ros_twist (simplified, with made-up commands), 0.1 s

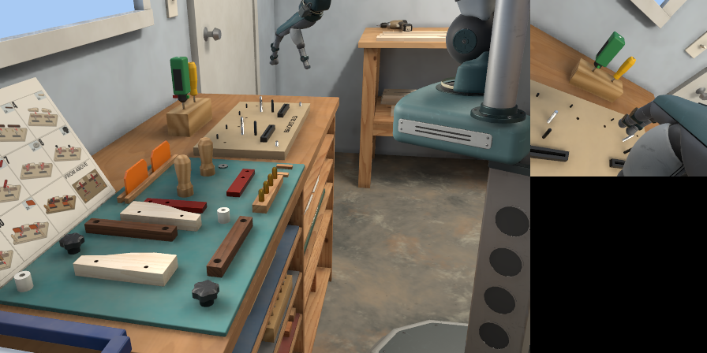R 566 10 1022, 0 0 -100, 100 0 0, 96, tips 15 -12 123, 21 106 124, 4 106 125. Base. Camera -340 1088 1284, 63 -67 -39, -74 -67 -3

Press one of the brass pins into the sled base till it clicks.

twist: {linear: {x: -0.006, y: 0.002, z: -0.003}, angular: {x: 0.00, y: 0.00, z: 0.00}}
gripper: {position: 0.096}
thumb: {thumb_x: 0.000, thumb_y: 0.000, thumb_z: 0.000}
index: {index_x: 0.000, index_y: 0.000, index_z: 0.000}
middle: {middle_x: 0.000, middle_y: -0.010, middle_z: 0.000}
cmd_vel: {linear: {x: 0.000, y: 0.000}, angular: {z: 0.00}}
